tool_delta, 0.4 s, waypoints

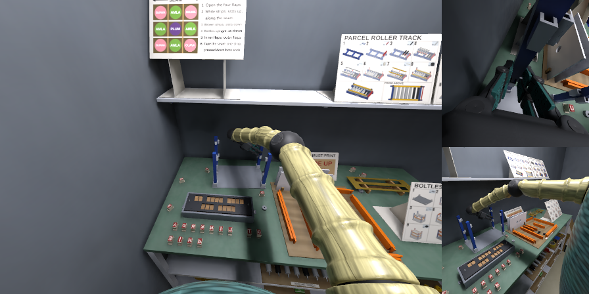R 264 642 842, 79 61 -1, -2 0 -100, 19. Base. Camera 806, 0 58 81, 100 0 0

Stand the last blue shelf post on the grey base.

R501500500500500500518 B500500500
